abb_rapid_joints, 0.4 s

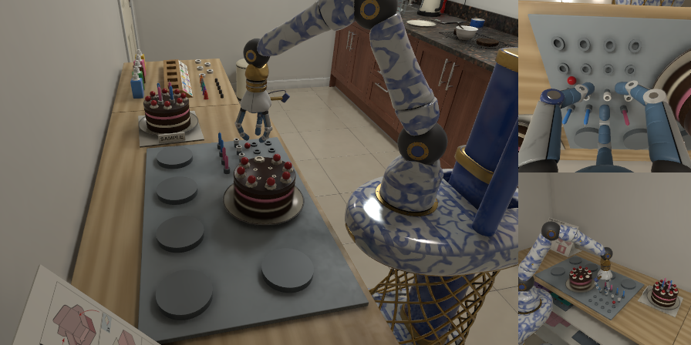R joints 43 24 3 99 -1 57 -101, 413 -301 100, 0 0 -100, 47 88 0, 37, tips 0 -26 147, 23 13 147, -23 13 146. Torso joints 494. Base. Camera 631 716 645, -19 -82 -55, -98 21 2
MoveAbsJ [42.5,24.3,2.6,98.5,-1.3,57.1,-101.5], vmax, fine, tool0;
g_MoveTo 36.8;
Set_thumb [0.0,-26.1,146.8];
Set_index [22.9,12.9,146.5];
Set_middle [-23.2,13.4,146.3];
Set_torso [494.1];
Set_base [0.0,0.0,0.0];

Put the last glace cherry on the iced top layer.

MoveAbsJ [48.8,34.0,5.2,88.5,-3.5,57.4,-121.3], vmax, fine, tool0;
Set_index [23.0,13.0,146.5];
Set_middle [-23.3,13.5,146.3];
Set_base [0.0,0.2,0.0];
